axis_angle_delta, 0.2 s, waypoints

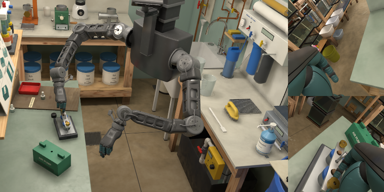R 438 -316 107, -1 -1 -100, 49 87 -2, 13, tips 17 28 124, 16 66 125, 6 44 64, -10 43 57. L 553 202 188, 1 0 -100, -98 -18 -1, 16, tips 15 -25 124, 15 -69 126, 7 -43 74, -10 -40 66. Base. Camera 1422 1078 1342, -66 -52 -54, -68 73 12

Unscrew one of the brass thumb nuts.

right position: -0.1 0.1 0.1; rotation: 0.03 -0.02 -1.00 15.5; thumb: 0.0 0.0 0.0; index: 0.0 -0.1 0.0; middle: 0.0 0.0 0.1; ring: 0.0 0.0 0.1
left position: 0.0 0.0 0.0; rotation: 0.77 -0.60 0.22 0.1; gripper: 1.5; thumb: 0.0 0.0 0.0; index: 0.0 0.0 0.0; middle: -0.1 0.0 0.0; ring: 0.0 0.0 0.0
base: 0.0 0.0 0.0
